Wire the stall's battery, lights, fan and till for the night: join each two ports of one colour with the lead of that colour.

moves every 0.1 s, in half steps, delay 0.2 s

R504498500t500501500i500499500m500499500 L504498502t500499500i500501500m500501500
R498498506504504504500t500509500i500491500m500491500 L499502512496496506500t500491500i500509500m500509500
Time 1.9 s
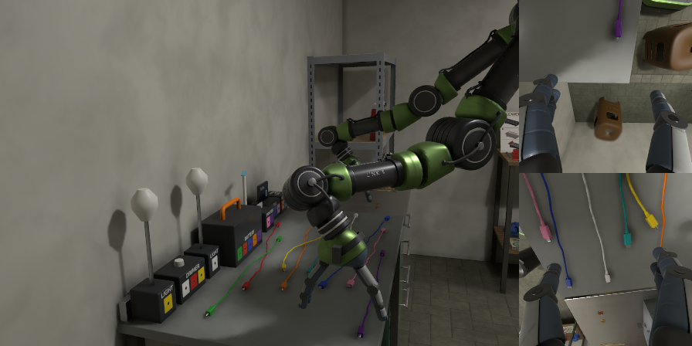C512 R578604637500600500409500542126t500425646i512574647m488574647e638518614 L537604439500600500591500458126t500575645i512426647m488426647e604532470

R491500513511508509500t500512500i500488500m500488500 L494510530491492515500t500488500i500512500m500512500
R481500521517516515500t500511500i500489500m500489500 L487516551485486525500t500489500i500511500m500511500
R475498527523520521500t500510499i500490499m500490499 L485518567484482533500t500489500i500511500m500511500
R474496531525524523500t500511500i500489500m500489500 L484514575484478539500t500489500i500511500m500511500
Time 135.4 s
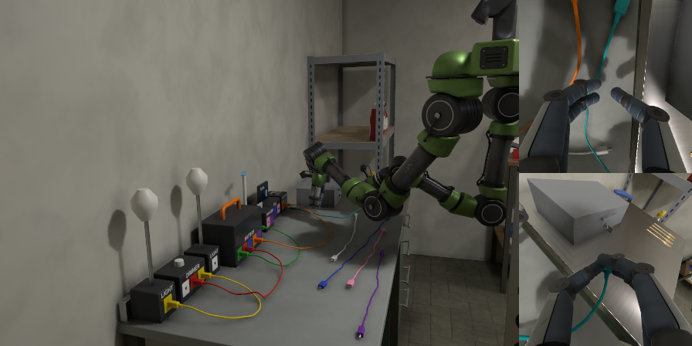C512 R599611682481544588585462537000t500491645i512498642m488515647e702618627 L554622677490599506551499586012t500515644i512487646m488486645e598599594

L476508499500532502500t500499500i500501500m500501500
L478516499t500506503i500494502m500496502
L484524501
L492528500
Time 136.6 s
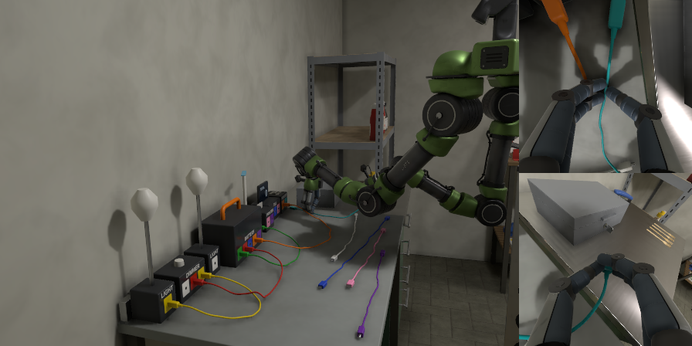C512 R599611682481544588585462537000t500491645i512498642m488515647e702618627 L547627677490599508567500574000t500508645i512493647m488493646e593596595

L524498493502496500500t500495500
L543498488500490500500m500504500
L559500483500484500500t500491495i500508496m500506497
L573500480500480500500t500476485i500520488m500518490
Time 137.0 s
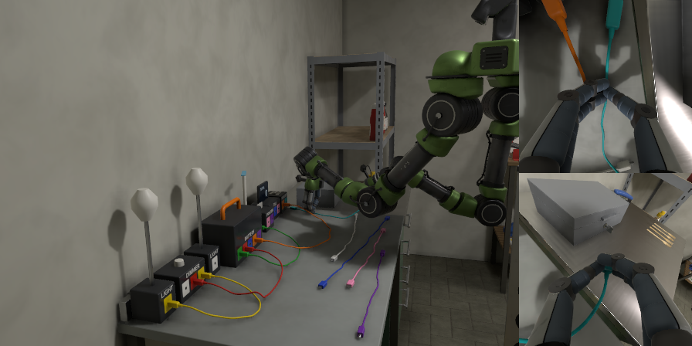C512 R599611682481544588585462537000t500491645i512498642m488515647e702618627 L549626677490599509566500575000t500506647i512497648m488496647e594596595

L581500478500478500500t500465473i500530480m500528482
L585500478500478500500t500463470i500532478m500530480
L585498478500478500500t500467474i500529480m500527482
L577498480500480500500t500472480i500524485m500523486
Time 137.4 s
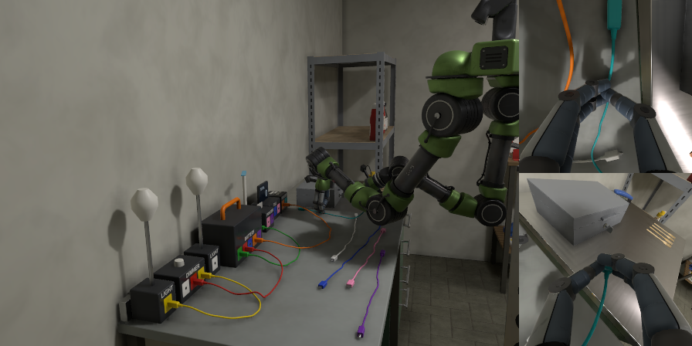C512 R599611682481544588585462537000t500491645i512498642m488515647e702618627 L559627674489599508558500581000t500501644i512500646m488499646e601602591

L563498483500482500500t500475483i500521487m500520488
L544498490t500485490i500512492m500511493
Lt500504499i500494499m500494499
Lt500519502i500481501m500483501
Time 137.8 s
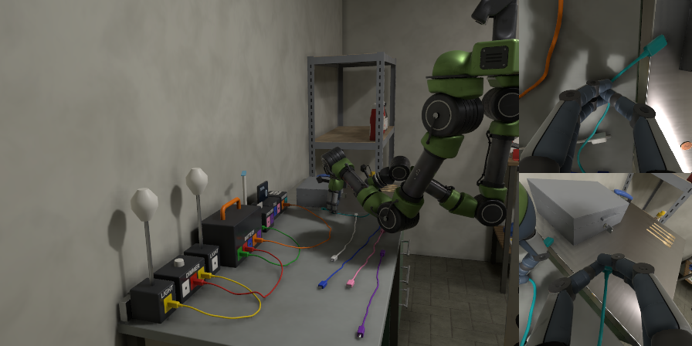C512 R599611682481544588585463537000t500491645i512498642m488515647e702618627 L571626671488599507549500587000t500501644i512501646m488499645e608607586

L504500498500498500500t500521502i500481501m500482501
Lt500516502m500486502
hold
Lm500495501
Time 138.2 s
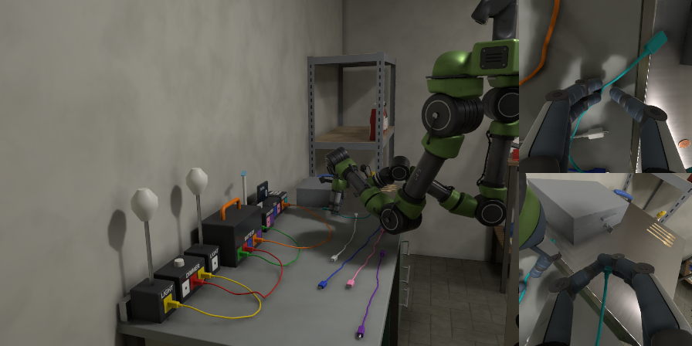C512 R599611682481544588585462537000t500491645i512498642m488515647e702618627 L573626671488599506547500588016t500518645i512484646m488485646e610608585

hold
Lm500496501
Lm500496501
L500498498
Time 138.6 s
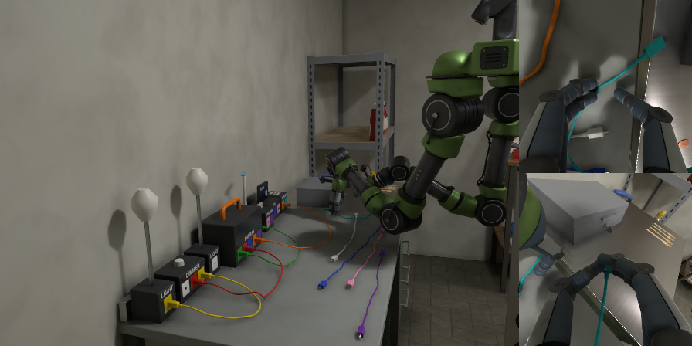C512 R599611682481544588585463537000t500491645i512498642m488515647e702618627 L573626671488599506547500588023t500521645i512480647m488481646e610608585

L500494498
Rm500478490 L500486498
L498476500
L486462507498500496500m500501500
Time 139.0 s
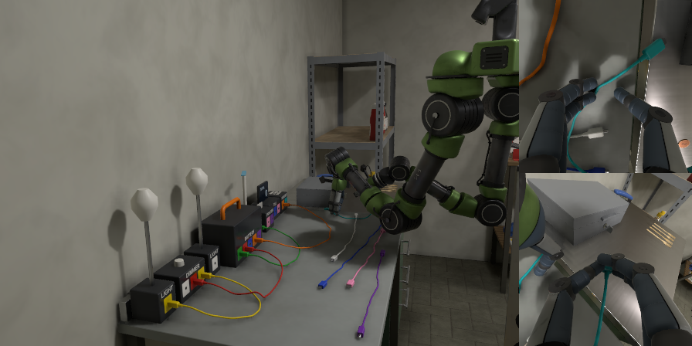C512 R599611682481544588585463537000t500491645i512498642m488515647e702618627 L573626671488599506547500588024t500521645i512480647m488479647e610608585

L469454516498500494500
L445454527498500494500m500502500
L428464536
L420476540
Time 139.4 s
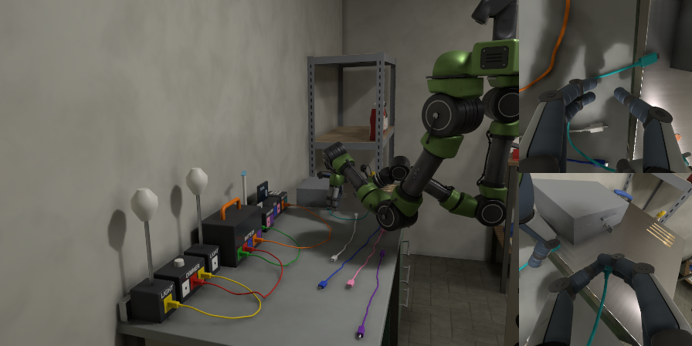C512 R599611682481544588585463537000t500491645i512498642m488515647e702618627 L570621672490599505547500588024t500521645i512480647m488479647e608606587

L418490540
L432500534500500500500
L449506525
L471506514
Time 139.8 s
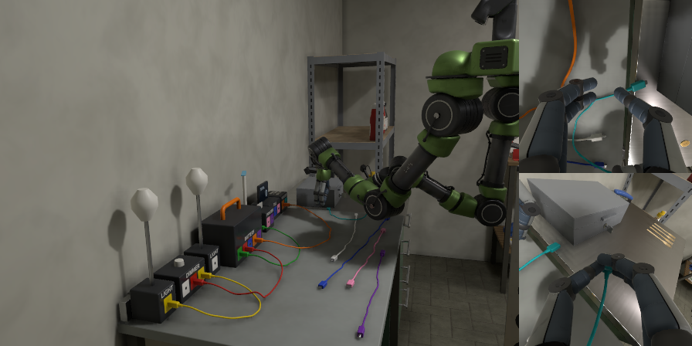C512 R599611682481544588585462537000t500491645i512498642m488515647e702618627 L558618679492600505547500588024t500521645i512480647m488480647e600599595

hold
hold
hold
hold
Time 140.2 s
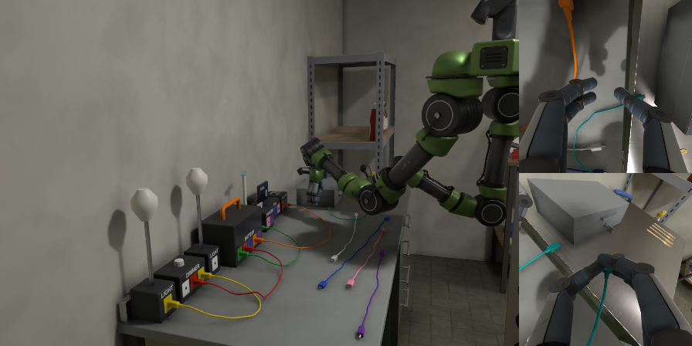C512 R599611682481544588585462537000t500491645i512498642m488515647e702618627 L553619681492600505547500588024t500521645i512480647m488480647e596595598

L495488484500496502500i500501500m500501500
R502496498500498500500 L490478468500494506500t500497499i500503499m500504499
R502484496500494500500 L483466451502490508500t500501500i500501500m500501500
R502468492500490498500 L481458439503488510500t500500501
R499450486502486498500 L476456431503486512500t500500501
